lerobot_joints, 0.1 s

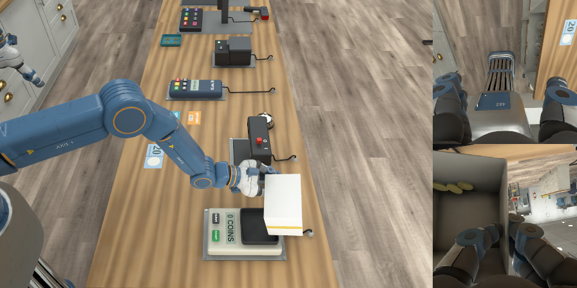R joints 62 59 -13 79 21 -48 -82, 239 -834 177, 10 -95 -31, 97 3 23, 0, tips 0 -12 115, 15 7 119, -15 7 119. L joints -42 43 -11 91 -11 58 130, 441 -78 384, 0 0 -100, 0 -100 0, 115, tips 0 72 116, 15 -71 117, -15 -71 117. Torso joints 435. Camera -382 -671 964, 70 0 -71, 0 -100 0
{"right_j1.pos": 61.7, "right_j2.pos": 58.7, "right_j3.pos": -13.0, "right_j4.pos": 79.3, "right_j5.pos": 21.1, "right_j6.pos": -48.5, "right_j7.pos": -81.7, "right_grip.pos": 0, "right_thumb_x.pos": 0.0, "right_thumb_y.pos": -12.1, "right_thumb_z.pos": 115.2, "right_index_x.pos": 15.3, "right_index_y.pos": 7.2, "right_index_z.pos": 119.3, "right_middle_x.pos": -15.2, "right_middle_y.pos": 7.1, "right_middle_z.pos": 119.2, "left_j1.pos": -42.2, "left_j2.pos": 42.6, "left_j3.pos": -11.1, "left_j4.pos": 91.1, "left_j5.pos": -10.8, "left_j6.pos": 58.5, "left_j7.pos": 129.9, "left_grip.pos": 100, "left_thumb_x.pos": 0.0, "left_thumb_y.pos": 72.0, "left_thumb_z.pos": 115.6, "left_index_x.pos": 15.2, "left_index_y.pos": -70.7, "left_index_z.pos": 117.3, "left_middle_x.pos": -15.2, "left_middle_y.pos": -70.7, "left_middle_z.pos": 117.3, "t1.pos": 435.3}

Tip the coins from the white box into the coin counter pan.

{"right_j1.pos": 60.6, "right_j2.pos": 60.6, "right_j3.pos": -13.7, "right_j4.pos": 79.2, "right_j5.pos": 23.3, "right_j6.pos": -53.4, "right_j7.pos": -82.6, "right_grip.pos": 0, "right_thumb_x.pos": 0.0, "right_thumb_y.pos": 3.0, "right_thumb_z.pos": 104.0, "right_index_x.pos": 15.2, "right_index_y.pos": -5.9, "right_index_z.pos": 111.7, "right_middle_x.pos": -15.3, "right_middle_y.pos": -5.8, "right_middle_z.pos": 111.7, "left_j1.pos": -42.2, "left_j2.pos": 42.6, "left_j3.pos": -11.1, "left_j4.pos": 91.1, "left_j5.pos": -10.8, "left_j6.pos": 58.5, "left_j7.pos": 129.8, "left_grip.pos": 100, "left_thumb_x.pos": 0.0, "left_thumb_y.pos": 72.0, "left_thumb_z.pos": 115.6, "left_index_x.pos": 15.2, "left_index_y.pos": -70.7, "left_index_z.pos": 117.3, "left_middle_x.pos": -15.2, "left_middle_y.pos": -70.7, "left_middle_z.pos": 117.3, "t1.pos": 435.3}
